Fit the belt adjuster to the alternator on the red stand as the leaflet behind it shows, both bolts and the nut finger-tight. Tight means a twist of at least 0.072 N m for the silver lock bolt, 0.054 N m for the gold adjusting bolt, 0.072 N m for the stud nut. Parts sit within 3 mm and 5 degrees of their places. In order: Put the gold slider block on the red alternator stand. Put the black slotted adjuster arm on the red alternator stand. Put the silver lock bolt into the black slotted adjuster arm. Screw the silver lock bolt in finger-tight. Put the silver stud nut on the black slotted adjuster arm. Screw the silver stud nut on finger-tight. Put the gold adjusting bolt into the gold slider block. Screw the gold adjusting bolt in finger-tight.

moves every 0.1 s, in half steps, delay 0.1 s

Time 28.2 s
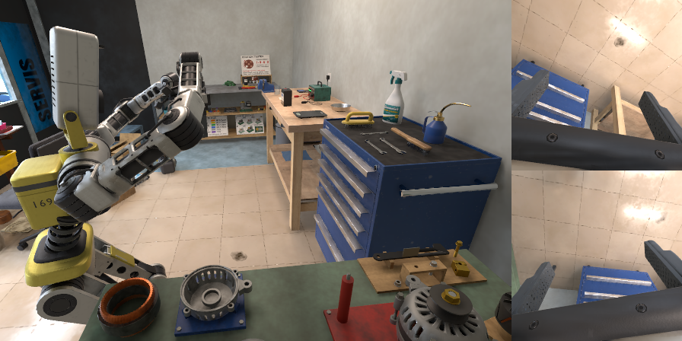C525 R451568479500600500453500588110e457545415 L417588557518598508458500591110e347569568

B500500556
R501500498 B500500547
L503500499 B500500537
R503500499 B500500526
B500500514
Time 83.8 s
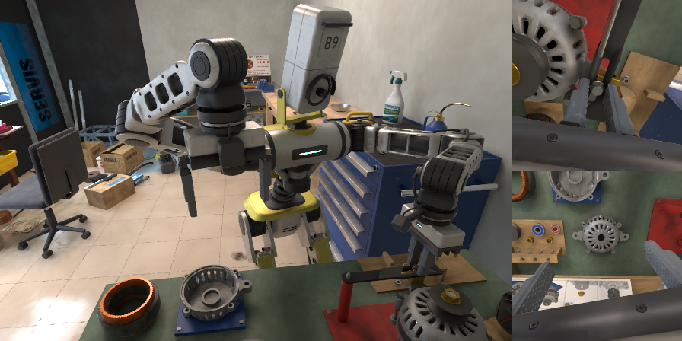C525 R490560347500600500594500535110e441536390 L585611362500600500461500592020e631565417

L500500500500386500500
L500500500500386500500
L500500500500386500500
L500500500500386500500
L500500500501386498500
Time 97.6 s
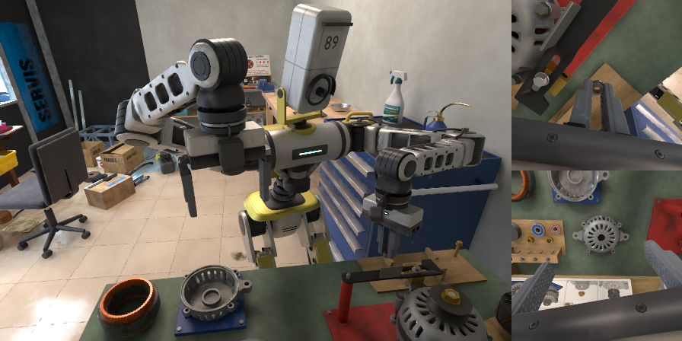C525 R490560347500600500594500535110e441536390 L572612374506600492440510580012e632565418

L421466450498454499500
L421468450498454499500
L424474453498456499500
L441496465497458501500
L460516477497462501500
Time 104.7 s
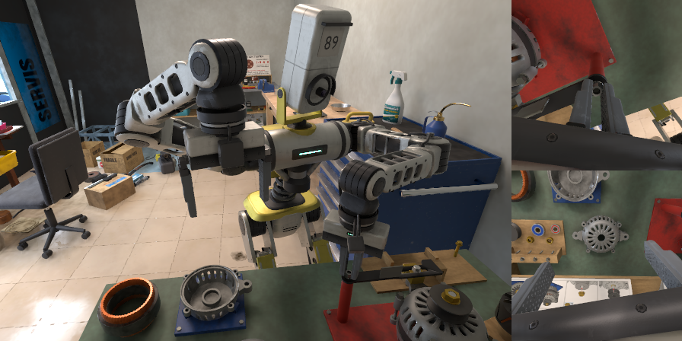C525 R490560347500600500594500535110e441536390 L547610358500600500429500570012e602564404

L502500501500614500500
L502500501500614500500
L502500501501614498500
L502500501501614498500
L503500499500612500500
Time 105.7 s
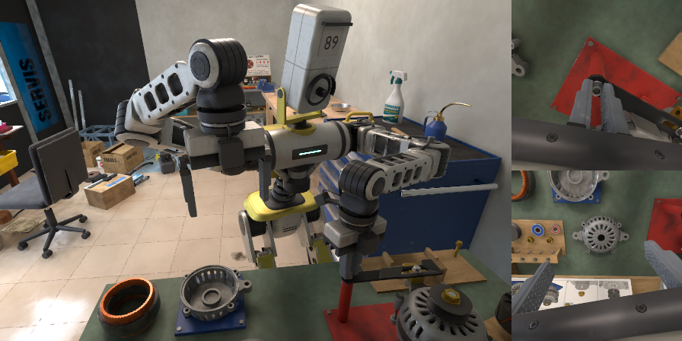C525 R490560347500600500594500535110e441536390 L547611358500600500596500527012e602566404

hold
hold
L501500498500450500514
L501500498500402500509
L501500498500386500500
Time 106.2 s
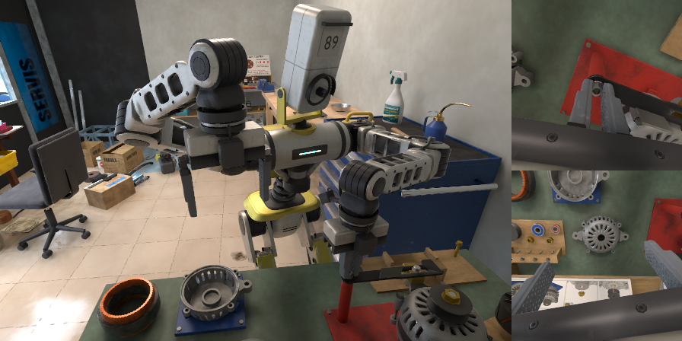C525 R490560347500600500594500535110e441536390 L547611358500600500593500536020e602566404

L500500500500386500500
L499500502500386500500
L499500502500386500500
L500500500500386500500
L500500500500386500500
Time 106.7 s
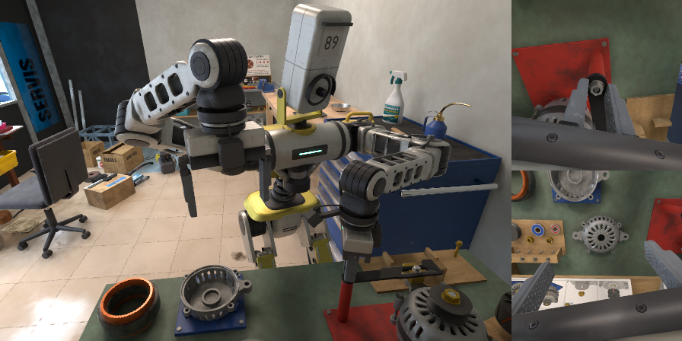C525 R490560347500600500594500535110e441536390 L547611358500600500512500599021e602565404

L500500500500386500500
L500500500500386500500
L500500500500386500500
L500500500498386499500
L500500500500386500500
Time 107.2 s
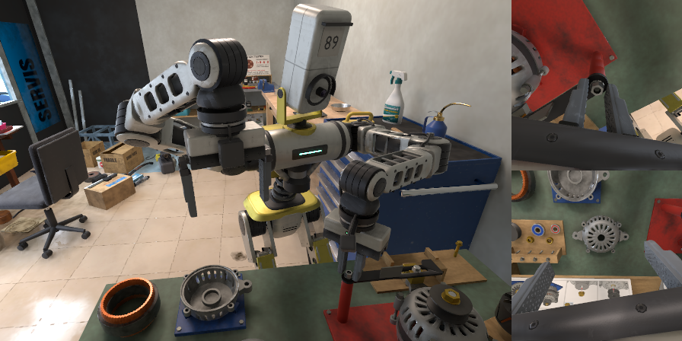C525 R490560347500600500594500535110e441536390 L547611358500600500418500557021e602563404

L500500500500386500500
L500500500500386500500
L498500499500388500500
L500500500500386500500
L500500500500386500500
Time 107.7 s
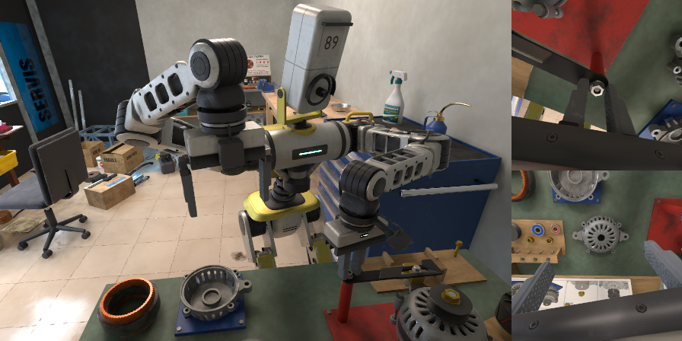C525 R490560347500600500594500535110e441536390 L547611358500600500416500445021e602561405

L500498500500386500500
L500500500500402500479
L500500500500482500500
L500500500500568500500
L500500500500608500500
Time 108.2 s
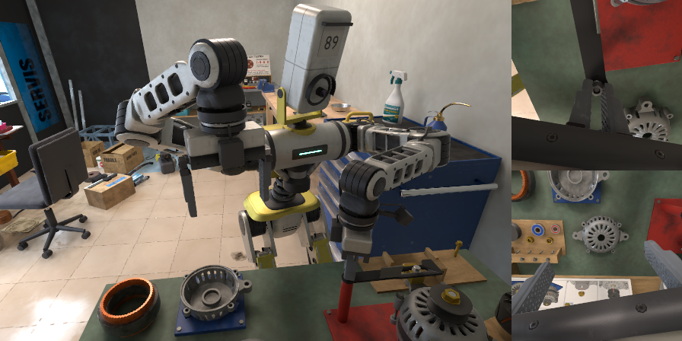C525 R490560347500600500594500535110e441536390 L547610358500600500460500408012e602560405

L500500500500614500500
L500500500500614500500
L500500500500614500500
L500500500500614500500
L500500500500614500500
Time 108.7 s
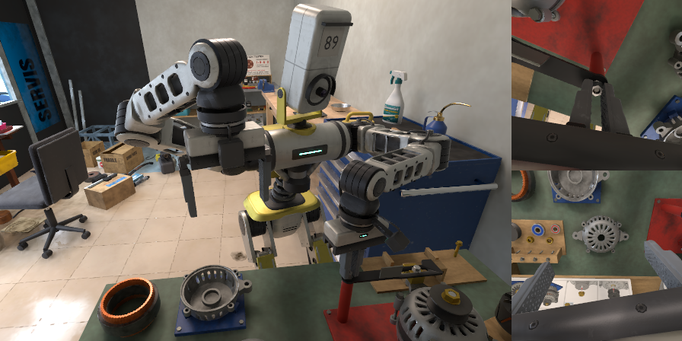C525 R490560347500600500594500535110e441536390 L547610358500600500400500491012e602563405

L502500501500614500500
L502500501500614500500
L502500501500614500500
L502500501500614500500
L502500501500614500500
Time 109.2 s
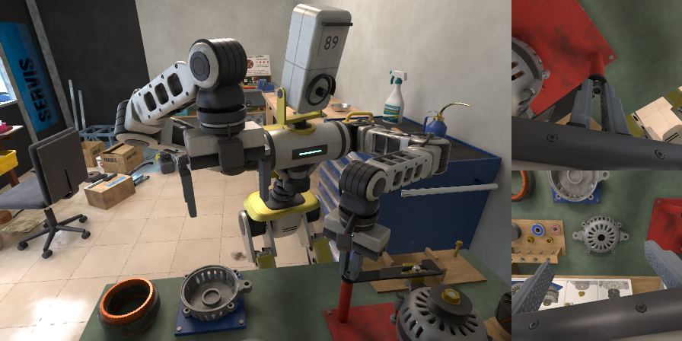C525 R490560347500600500594500535110e441536390 L547611358500600500437500578012e602564404

L502500501500614500500
L502500501501612498500
L502500501501612498500
L502500501500614500500
L503500499500614500500
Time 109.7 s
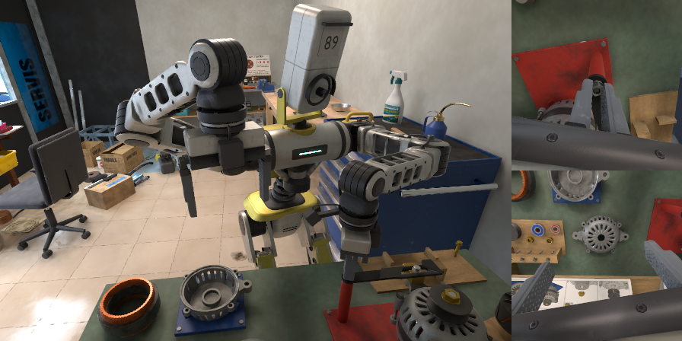C525 R490560347500600500594500535110e441536390 L547611358500600500548500588012e602565404

L503500499500614500500
L501500498500606500500
L501500498501566498500
hold
L501500498500504500500
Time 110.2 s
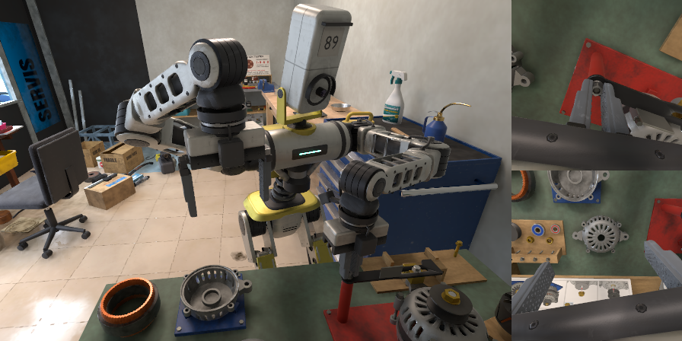C525 R490560347500600500594500535110e441536390 L547611358500600500597500523012e602566404

hold
hold
L501500498498450499514
L501500498498402499509
L501500498500386500500
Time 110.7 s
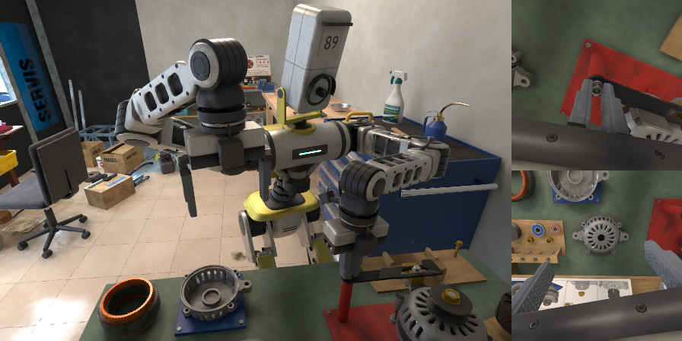C525 R490560347500600500594500535110e441536390 L547611358500600500589500545025e602566404

L500500500500386500500
L499500502500386500500
L499500502500386500500
L500500500500386500500
L500500500500386500500
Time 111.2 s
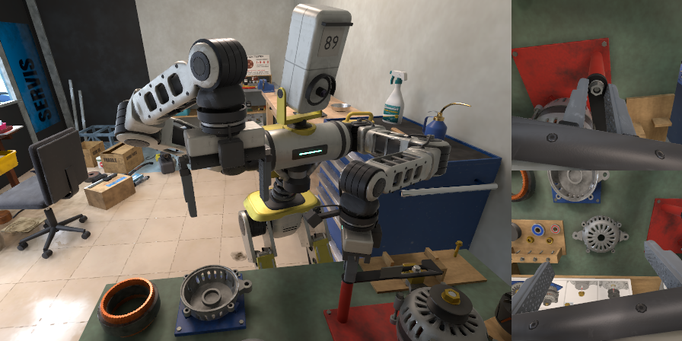C525 R490560347500600500594500535110e441536390 L547611358500600500502500600021e602564404

L500500500498386499500
L500500500498386499500
L500500500500386500500
L500500500500386500500
L500500500500386500500
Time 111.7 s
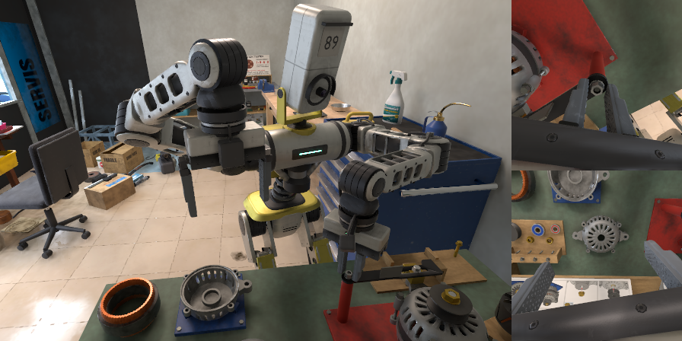C525 R490560347500600500594500535110e441536390 L548611358500600500412500548021e602563405

L500500500500386500500
L500500500500386500500
L500500500498386499500
L500500500498386499500
L500500500500386500500
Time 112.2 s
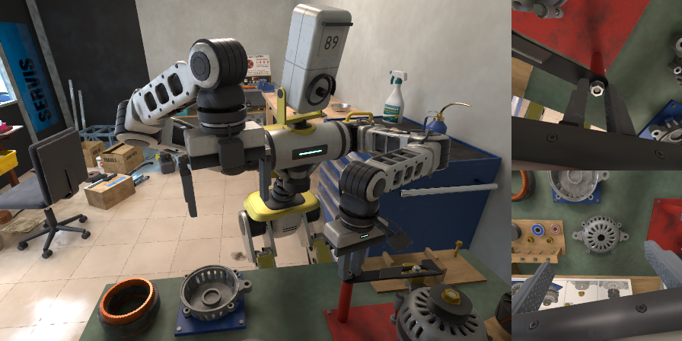C525 R490560347500600500594500535110e441536390 L547611358500600500416500445021e602561405

L500500500500388500500
L500500500500402500479
L500500500500482500500
L500500500500568500500
L500500500500608500500
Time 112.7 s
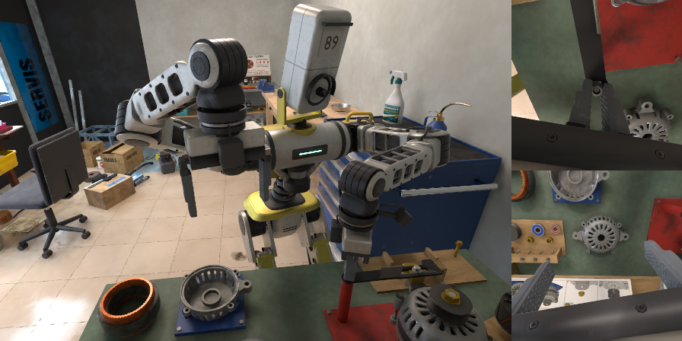C525 R490560347500600500594500535110e441536390 L547611358500600500468500405012e602560405

L500500500500614500500
L500500500500614500500
L500500500502614501500
L500500500502614501500
L500500500500614500500
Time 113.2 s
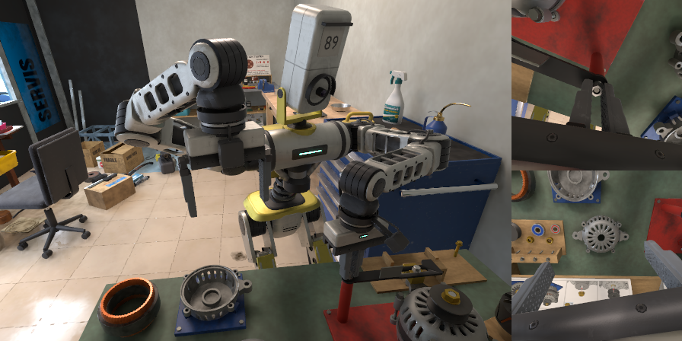C525 R490560347500600500594500535110e441536390 L547611358500600500400500491012e602562405

L502500501500614500500
L502500501500614500500
L502500501500614500500
L502500501500614500500
L502500501500614500500
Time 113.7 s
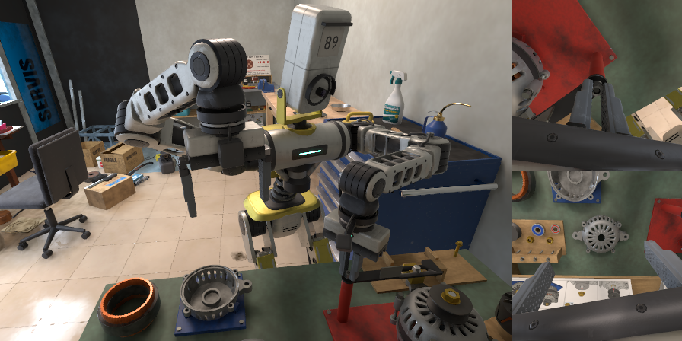C525 R490560347500600500594500535110e441536390 L547611358500600500446500584012e602564404

L502500501500614500500
L502500501500612500500
L502500501501612498500
L502500501501614498500
L503500499500614500500
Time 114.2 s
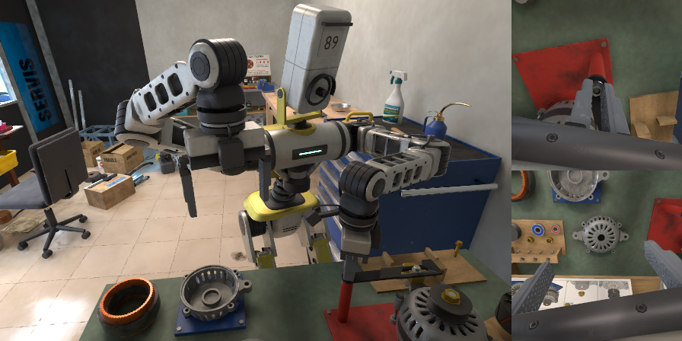C525 R490560347500600500594500535110e441536390 L547611358500600500539500592012e602565404

L503500499500614500500
L503500499500606500500
L501500498501566498500
hold
L501500498500504500500
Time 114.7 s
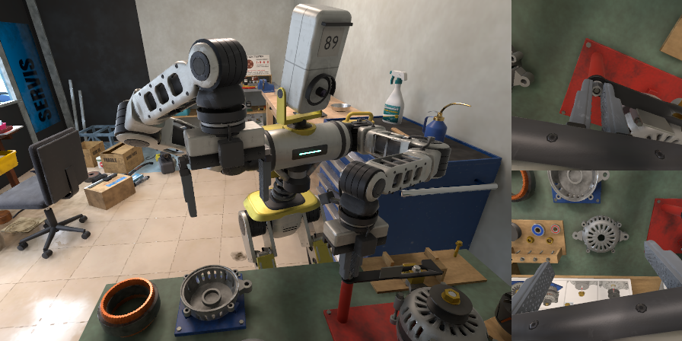C525 R490560347500600500594500535110e441536390 L547611358500600500597500523012e602566404

hold
hold
L501500498500450500514
L501500498498402499509
L500500500498386499500
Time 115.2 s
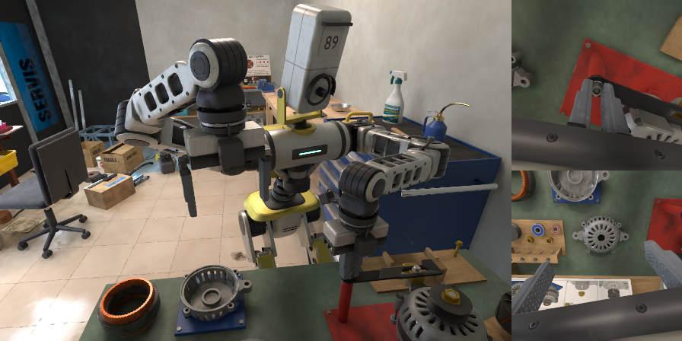C525 R490560347500600500594500535110e441536390 L548611358500600500589500546026e602566404

L499498502500386500500
L500500500500386500500
L500500500500386500500
L500500500499386502500
L500500500499386502500
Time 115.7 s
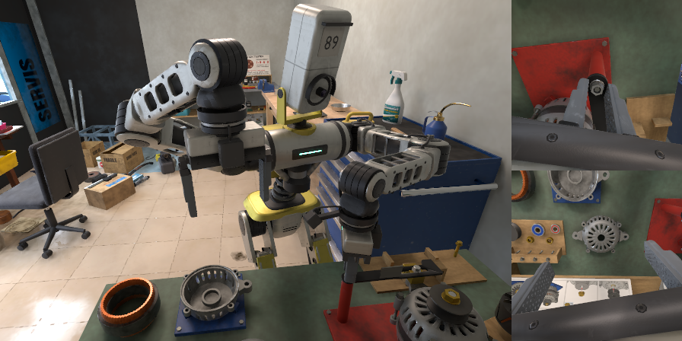C525 R490560347500600500594500535110e441536390 L547611358500600500501500600021e602564404

L500500500500386500500
L500500500500386500500
L498500499500386500500
L500500500500386500500
L499500502500386500500e500498500
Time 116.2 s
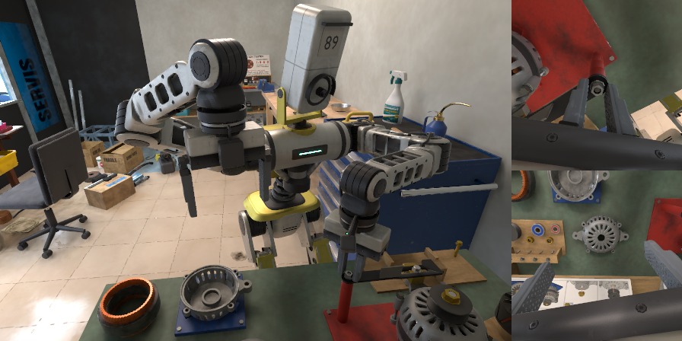C525 R490560347500600500594500535110e441536390 L547611358500600500412500548021e602563405

L500500500500386500500
L500500500500386500500
L500500500501388498500
L500500500501388498500
L500500500500386500500
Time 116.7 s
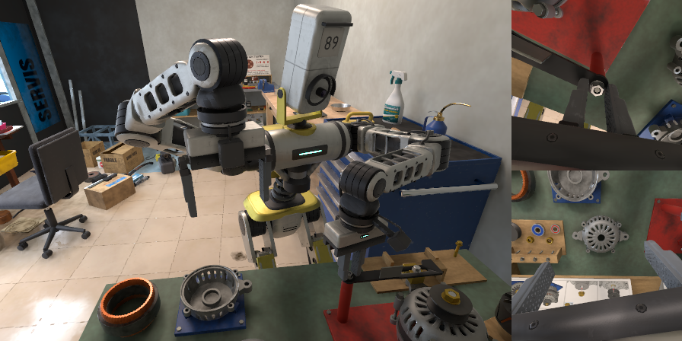C525 R490560347500600500594500535110e441536390 L547611358500600500416500446021e602562405

L500500500498386499500
L500500500500402500479
L500500500500482500500
L500500500500568500500
L500500500500606500500
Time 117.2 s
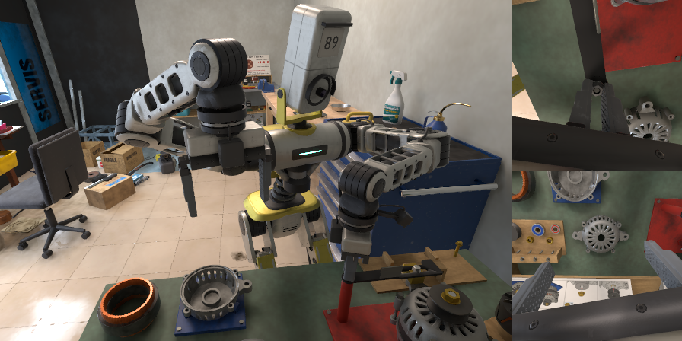C525 R490560347500600500594500535110e441536390 L547611358500600500468500405012e602560405

L500500500500614500500
L500500500500614500500
L500500500500614500500
L500500500500614500500
L500500500500614500500
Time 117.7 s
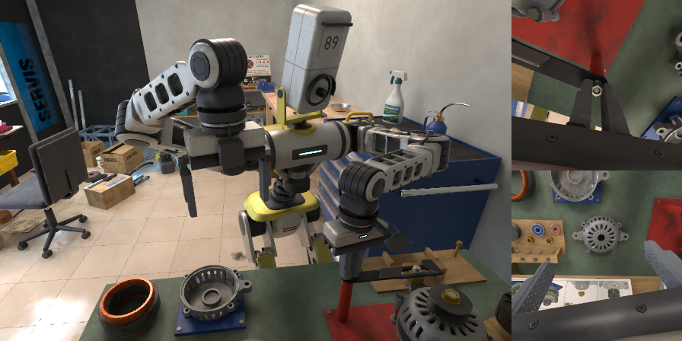C525 R490560347500600500594500535110e441536390 L547611358500600499400500492012e602563405

L500500500501614498500
L502500501501614498500
L502500501500614500500
L502500501502614501500
L502500501503614499500
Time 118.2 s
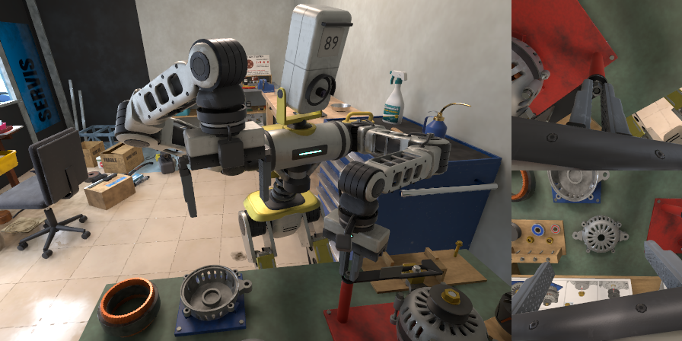C525 R490560347500600500594500535110e441536390 L547611358500600499437501578012e602564404

L500500500500614500500
L500500500500612500500
L502500501500612500500
L502500501500614500500
L502500501501614498500
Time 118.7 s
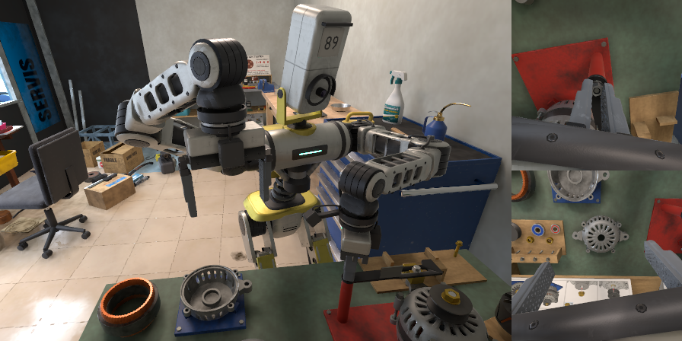C525 R490560347500600500594500535110e441536390 L547611358500600500548500588012e602566404

L500500500501614498500
L500500500500606500500
L500500500500566500500
L500500500500524500500
hold
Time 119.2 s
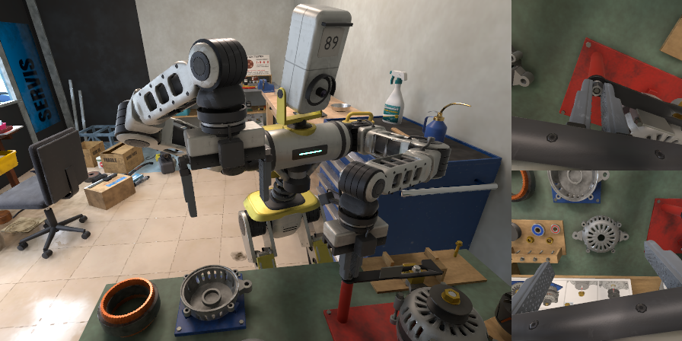C525 R490560347500600500594500535110e441536390 L547611358500600500597500523012e602566404

hold
L500500500500452500514
L500500500500404500509
L500500500500386500500
L500500500500386500500
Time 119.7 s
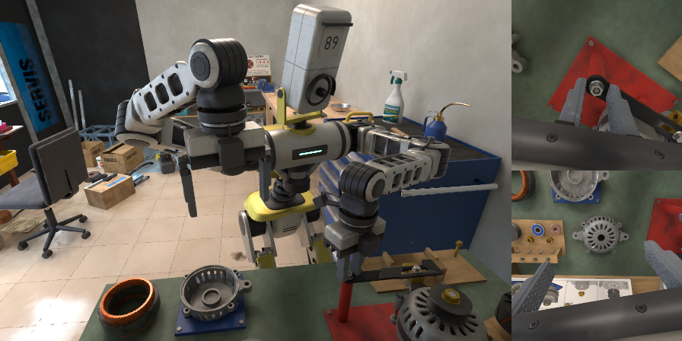C525 R490560347500600500594500535110e441536390 L547611358500600500584500555021e602566404

L500500500500386500500
L500500500500386500500
L500500500500386500500
L500500500500386500500
L500500500500386500500
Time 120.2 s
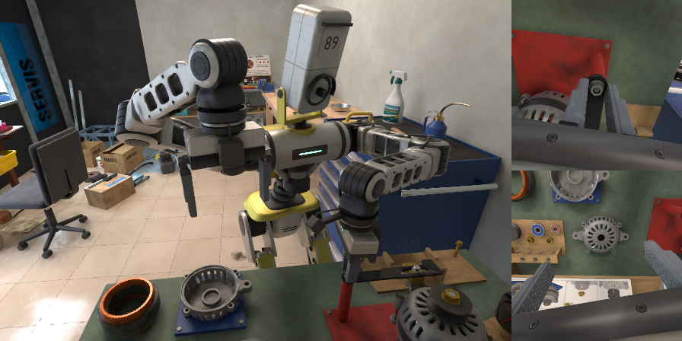C525 R490560347500600500594500535110e441536390 L547611358500600500480500598021e602564404

L500500500498386499500
L500500500498386499500
L500500500500386500500
L500498500500386500500
L500500500500388500500
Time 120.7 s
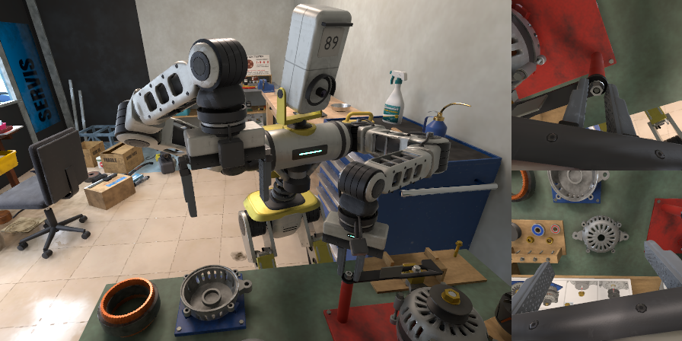C525 R490560347500600500594500535110e441536390 L547611358500600500408500538021e602563405

L500500500500388500500
L500500500500386500500e502500501
L500500500498386499500
L500500500498386499500
L500500500500386500500
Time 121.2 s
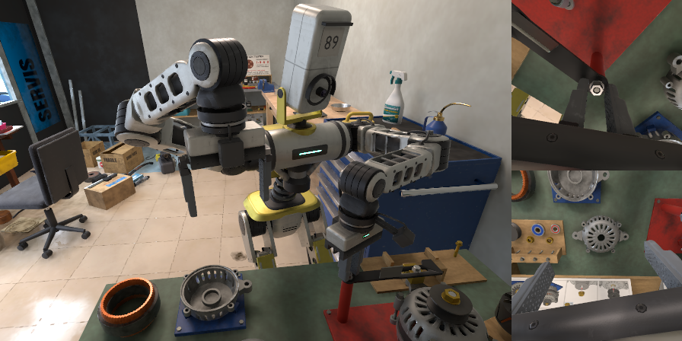C525 R490560347500600500594500535110e441536390 L547611358500600500430500429021e602562405

L500500500500402500479
L500500500500482500500
L500500500500568500500
L500500500500606500500
L500500500500614500500
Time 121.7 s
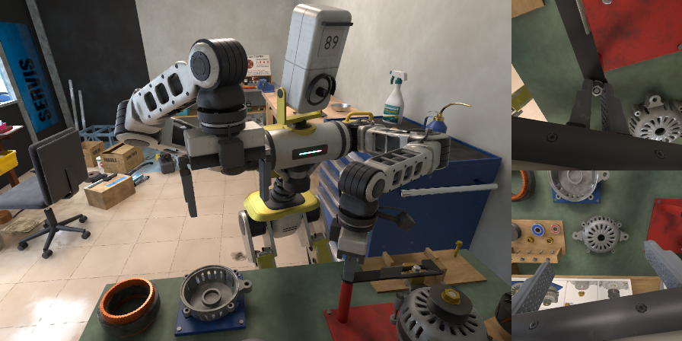C525 R490560347500600500594500535110e441536390 L547611358500600500442500419012e602562405

L500500500502614501500
L500500500502614501500
L500500500500614500500
L500500500500614500500
L500500500500614500500
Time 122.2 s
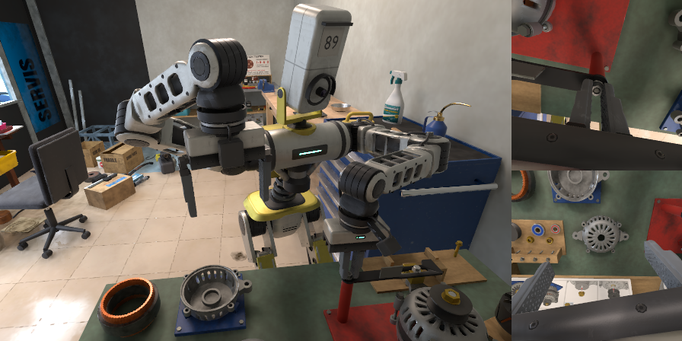C525 R490560347500600500594500535110e441536390 L547611358500600500401500513012e602564404

L500500500500614500500
L502500501500614500500
L502500501500614500500
L502500501500614500500
L500500500500614500500
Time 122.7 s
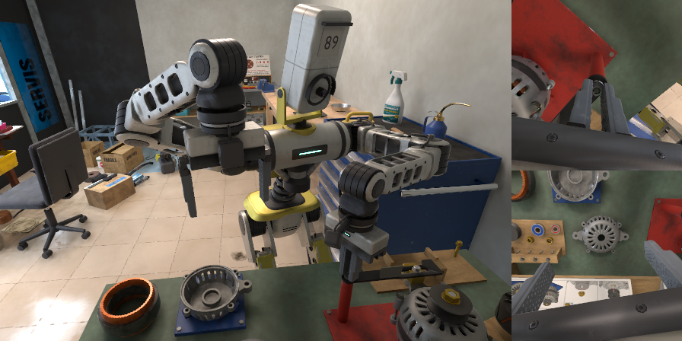C525 R490560347500600500594500535110e440536390 L547611358500600500465500594012e602565404

L500500500500614500500
L502500501500614500500
L502500501500614500500
L502500501501614498500
L500500500501612498500
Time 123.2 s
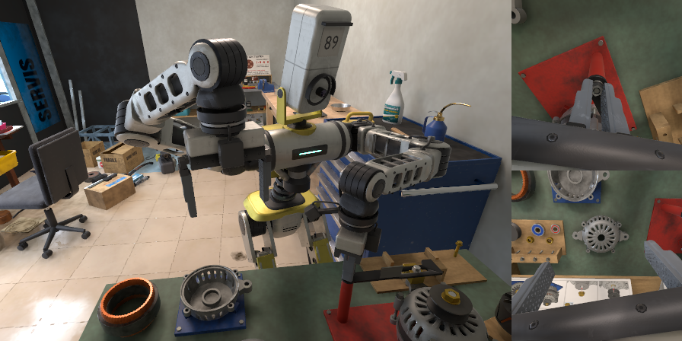C525 R490560347500600500594500535110e441536390 L547611358500600500567500575012e602566404

L500500500501604498500
L500500500500566500500
L500500500500524500500
hold
hold
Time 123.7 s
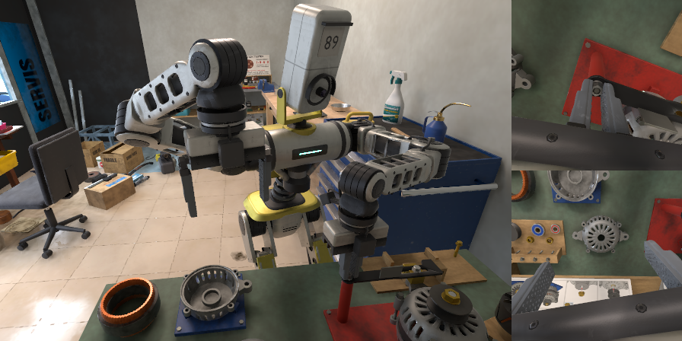C525 R490560347500600500594500535110e441536390 L547611358500600500597500522012e602566404

L500500500500454500515
L500500500500408500509
L500500500500394500500
L500500500500394500500
L501500498500392500500
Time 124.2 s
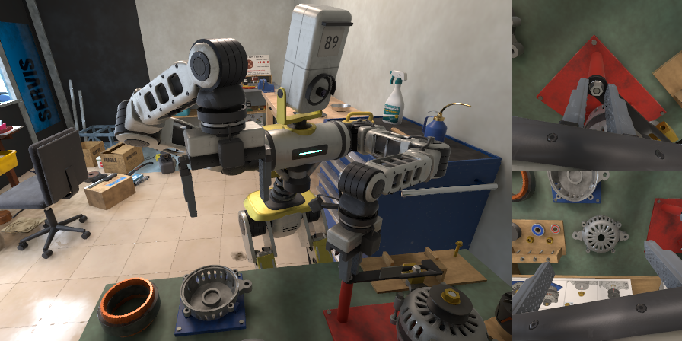C525 R490560347500600500594500535110e441536390 L547611358500600500572500569021e602566404

L500500500500392500500
L500500500500392500500
L500500500500392500500
L500500500500392500500
L500500500500392500500
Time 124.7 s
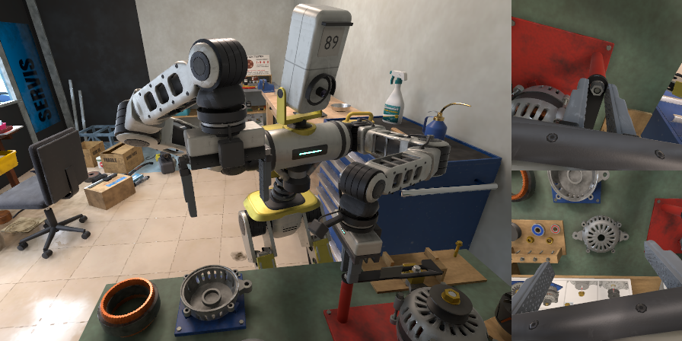C525 R490560347500600500594500535110e441536390 L547611358500600500478500598021e602565404

L500500500498392499500
L500500500498392499500
L500500500500392500500
L502500501500392500500
L500500500500392500500
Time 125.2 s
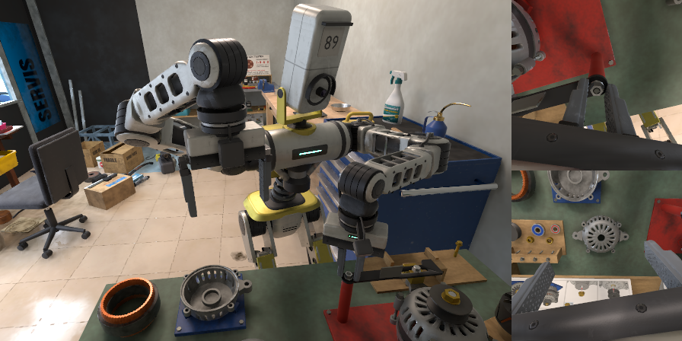C525 R490560347500600500594500535110e441536390 L547611358500600500405500531021e602563404

L500500500500408500479
L500500500500482500500
L500500500500560500500
L500500500500594500500
L500500500500602500500
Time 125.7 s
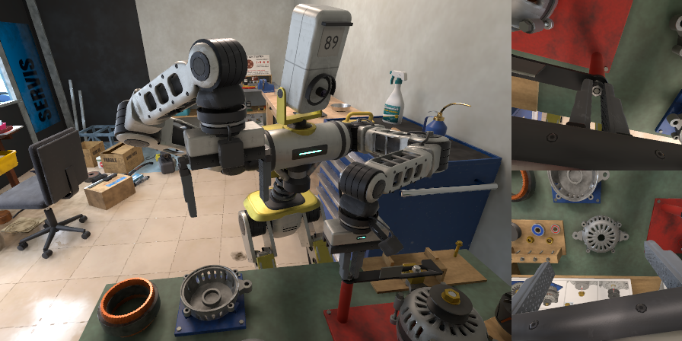C525 R490560347500600500594500535110e441536390 L547611358500600500400500505012e602563404

L500500500500602500500
L502500501500602500500
L502500501500602500500
L502500501500602500500
L502500501500602500500
